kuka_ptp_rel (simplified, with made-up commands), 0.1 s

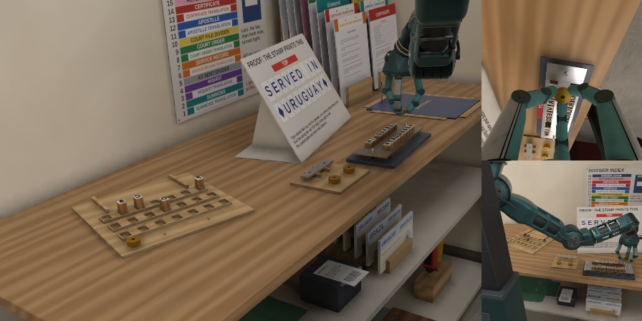R joints 67 45 61 29 -78 134, 356 -506 87, 0 1 -100, -95 33 0, 22, tips 0 -17 152, 18 10 152, -17 10 152. Torso joints 644. Base. Camera -237 947 519, 59 -74 -34, -80 -60 -8

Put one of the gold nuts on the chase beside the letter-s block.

PTP_REL {A1 0.50, A2 1.06, A3 -2.93, A4 0.49, A5 1.38, A6 -1.41}
GRIP(7.2)
